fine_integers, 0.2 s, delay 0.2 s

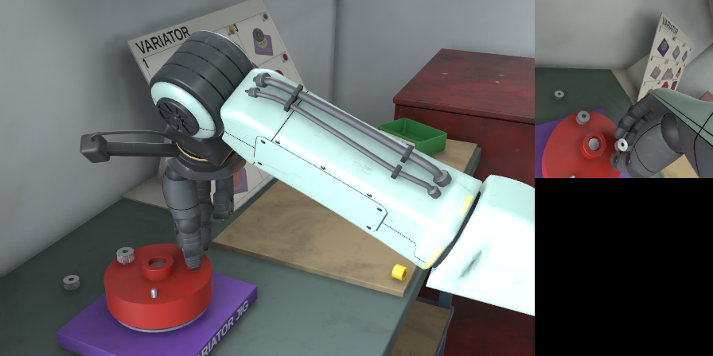R 612 -51 893, 1 0 -100, 57 -82 0, 19, tips 20 37 149, 31 75 150, 8 76 149, -13 48 76. Camera 238 451 1278, 44 -79 -43, -88 -48 0
61233,-5144,89338,-29958,-9390,-97,1940,1966,3715,14852,3109,7528,14996,776,7602,14933,-1332,4821,7583

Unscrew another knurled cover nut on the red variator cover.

61381,-5068,89292,-31398,-1548,-12,781,1983,4350,14845,3109,6926,15012,776,7053,14975,-1339,4827,8022
